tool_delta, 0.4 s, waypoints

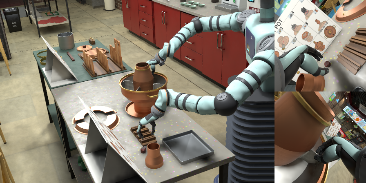R 14 759 1771, -13 99 7, -87 -15 46, 7, tips 12 30 104, 18 49 106, 4 51 105. L -15 852 1299, 1 100 0, 97 -1 24, 36, tips 13 -15 104, 18 -64 106, 3 -64 105. Base. Camera 1687, -3 44 90, 100 7 0

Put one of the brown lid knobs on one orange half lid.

R452503463504501497507t500497500i500504500m500502500 L484473516501500499486t500494501i500506500m500505500 B500500500
